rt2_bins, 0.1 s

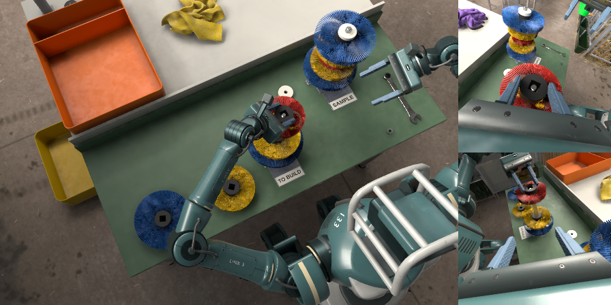R 404 -202 348, 16 80 -57, 98 -19 1, 80. L 456 46 307, 17 -79 -58, -97 -23 2, 54. Base. Camera 152 371 1279, 26 -13 -96, -44 -90 0

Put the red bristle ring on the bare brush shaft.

0 128 128 128 128 128 128 69 128 128 121 128 128 128 153 128 128 128
